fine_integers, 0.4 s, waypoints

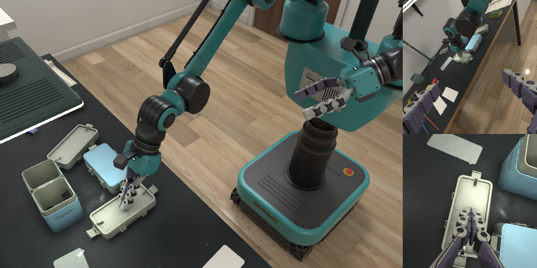R 871 -60 42, 51 2 -86, 4 -100 0, 0. L 485 134 269, 69 -52 -50, -71 -61 -35, 116. Camera 1043 426 757, -47 -53 -70, -75 66 0
87062,-6015,4226,-30152,-631,-8353,0,48478,13384,26949,22679,-13191,15094,11600

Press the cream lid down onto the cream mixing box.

86997,-6013,4581,-30036,-591,-8437,0,48450,13424,26932,22677,-13201,15110,11600
